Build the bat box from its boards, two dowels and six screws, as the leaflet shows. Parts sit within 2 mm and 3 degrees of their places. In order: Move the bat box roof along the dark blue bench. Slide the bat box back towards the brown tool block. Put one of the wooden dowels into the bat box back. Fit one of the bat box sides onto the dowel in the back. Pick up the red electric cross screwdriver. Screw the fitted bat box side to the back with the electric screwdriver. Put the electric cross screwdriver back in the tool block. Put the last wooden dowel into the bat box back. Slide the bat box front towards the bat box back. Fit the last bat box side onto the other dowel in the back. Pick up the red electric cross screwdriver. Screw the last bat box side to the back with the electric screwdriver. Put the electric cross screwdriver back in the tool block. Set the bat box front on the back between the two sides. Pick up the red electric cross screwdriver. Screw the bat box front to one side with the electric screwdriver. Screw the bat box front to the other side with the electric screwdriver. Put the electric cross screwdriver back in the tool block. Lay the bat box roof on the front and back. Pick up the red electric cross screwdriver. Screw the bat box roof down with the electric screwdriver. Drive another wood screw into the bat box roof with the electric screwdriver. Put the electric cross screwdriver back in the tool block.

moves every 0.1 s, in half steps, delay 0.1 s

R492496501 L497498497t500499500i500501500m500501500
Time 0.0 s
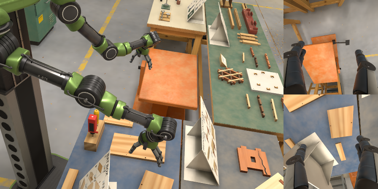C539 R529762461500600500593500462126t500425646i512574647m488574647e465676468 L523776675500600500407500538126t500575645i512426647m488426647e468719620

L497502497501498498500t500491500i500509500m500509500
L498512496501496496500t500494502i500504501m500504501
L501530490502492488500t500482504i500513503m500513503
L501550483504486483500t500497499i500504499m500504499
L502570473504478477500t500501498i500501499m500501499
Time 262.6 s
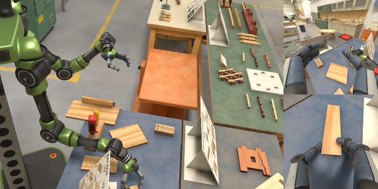C539 R520823460528562426412486455039t500471646i512522645m488532647e405786514 L494723586569515429428510431058t500538645i512463646m488463646e401766625

R481498584500466500500
R481498584500466500500
R483498582500466500500
R483498582500466500500
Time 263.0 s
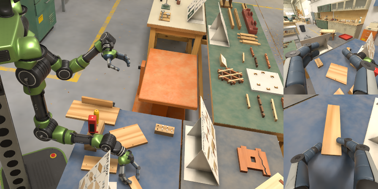C539 R518823474541562433422486439039t500471646i512522645m488532647e396787517 L494723586569515429428510431058t500538645i512463646m488463646e401766625

R484498581500464500500
R484498581500464500500
R485498574500466500500t500508498i500499500m500487497
R486496566501470498500t500507498i500500499m500488497
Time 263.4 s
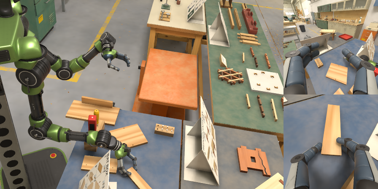C539 R516823487553562442435486425039t500471646i512522645m488532647e389786518 L494723586569515429428510431058t500538645i512463646m488463646e401766625

R489498551501478498500
R492498535501484498500
Rt500509498i500499500m500487497
R498498509500496500500t500511497i500498500m500485497
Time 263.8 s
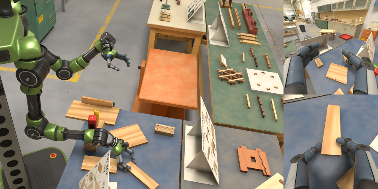C539 R514823494560561448443486419039t500470645i512522645m488532647e385786518 L494723586569515429428509431058t500538645i512463646m488463646e401766625

Rt500513497i500496500m500484497
Rt500514496i500496499m500482496
Rt500515496i500495499m500480495
Rt500509498i500501500m500484496
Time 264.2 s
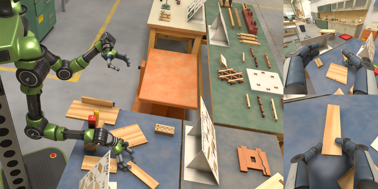C539 R515823494560562448444486419035t500472645i512517644m488532647e385786518 L494723586569515429428509431058t500538645i512463646m488463646e401766625

Rt500505499i500505501m500487497
hold
hold
Rt500508498i500500501m500486497
Rt500511498i500498500m500485497
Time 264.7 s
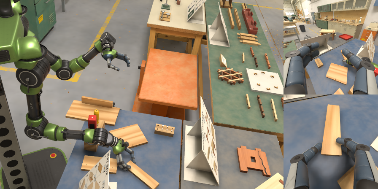C539 R515823494560562448444486418037t500471645i512520645m488532647e385786518 L494723586569515429428509431058t500538645i512463646m488463646e401766625

Rt500512497i500496499m500484496
Rt500506499i500499500m500492499
Rt500499500i500502500m500499500
Rt500498500i500504501m500501500
Rt500497500i500505500m500502500
Rt500496500i500505500m500503500
Rt500492500i500513501m500507500
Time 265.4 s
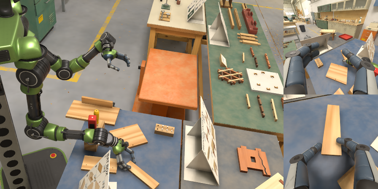C539 R515822494560562448444486419044t500468645i512524645m488534647e385786518 L494723586569515429428509431058t500538645i512463646m488463646e401766625

Rt500488500i500518501m500512499
Rt500490500i500516501m500508499
hold
Rt500496500
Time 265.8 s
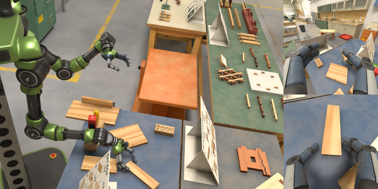C539 R515822494560561448444486418068t500457645i512541646m488544646e385786518 L494723586569515429428510431058t500538645i512463646m488463646e401766625

Rt500497500
Rt500497500
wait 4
R497496500
R497492500
R497482500
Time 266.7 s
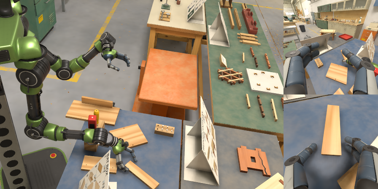C539 R514822494560562449444486418073t500454645i512543646m488544646e385786518 L494723586569515429428509431058t500538645i512463646m488463646e401766625

R500466500t500500501
R500452500t500501500
R500444500
R497446500
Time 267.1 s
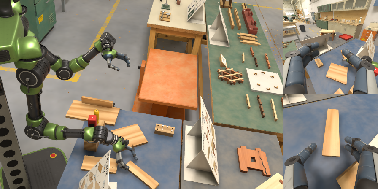C539 R515816494560562449444486418072t500454646i512543646m488544646e386786518 L494723586569515429428510431058t500538645i512463646m488463646e401766625

R497454500
R497468500
R497482500
hold
